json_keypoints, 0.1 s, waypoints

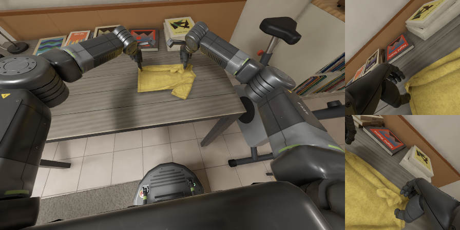R 705 -189 809, 0 -1 -100, 100 -1 0, 42, tips 15 18 124, 21 75 125, 4 76 125, -13 76 122, -28 78 109. L 743 57 807, 6 0 -100, -100 0 -6, 42, tips 15 -18 124, 21 -75 126, 4 -76 125, -12 -75 122, -27 -78 109. Base. Head -9 52. Camera 148 -40 1246, 47 -7 -88, -15 -99 0
{"right": {"points": [704.8, -188.1, 929.2, 673.4, -188.6, 809.2, 735.7, -189.0, 809.1], "thumb": [14.8, 18.0, 124.3], "index": [20.8, 75.0, 125.0], "middle": [3.8, 75.6, 125.1], "ring": [-12.7, 76.1, 121.5], "little": [-27.6, 78.0, 109.2]}, "left": {"points": [735.7, 56.5, 927.2, 711.7, 57.1, 805.5, 773.8, 57.0, 809.2], "thumb": [15.0, -18.2, 124.4], "index": [21.1, -75.4, 125.6], "middle": [4.1, -75.6, 125.4], "ring": [-12.1, -75.4, 122.0], "little": [-27.3, -77.5, 109.2]}, "base": [0.0, 0.0, 0.000], "head": [-0.150, 0.902]}

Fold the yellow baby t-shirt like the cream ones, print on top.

{"right": {"points": [695.2, -186.7, 929.2, 663.1, -187.1, 809.3, 726.2, -187.6, 809.0], "thumb": [15.4, 17.1, 124.2], "index": [20.8, 74.9, 125.0], "middle": [3.7, 75.7, 125.0], "ring": [-12.8, 75.5, 121.6], "little": [-27.3, 77.1, 109.4]}, "left": {"points": [726.0, 57.9, 927.2, 701.7, 58.6, 805.6, 764.0, 58.5, 809.2], "thumb": [14.9, -17.7, 124.2], "index": [20.8, -76.2, 125.2], "middle": [4.0, -75.9, 125.0], "ring": [-12.1, -75.5, 122.0], "little": [-27.2, -77.6, 109.1]}, "base": [8.9, -1.3, -0.001]}
